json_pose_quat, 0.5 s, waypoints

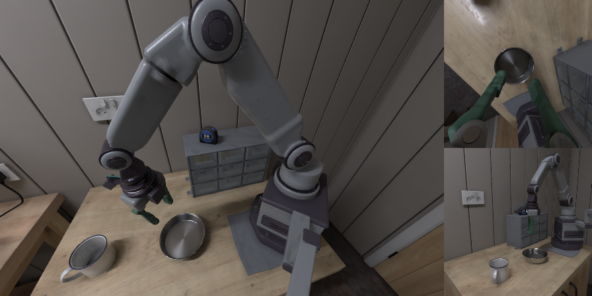R 310 253 194, 2 -16 -99, 8 -98 16, 44. Camera 43 383 565, 40 -72 -57, -87 -48 0
{"arm": {"position": [0.310, 0.253, 0.194], "rotation": [0.079, 0.996, 0.041, 0.008], "gripper": 0.044}}

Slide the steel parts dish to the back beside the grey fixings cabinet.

{"arm": {"position": [0.270, 0.311, 0.087], "rotation": [0.101, 0.993, 0.057, 0.009], "gripper": 0.041}}
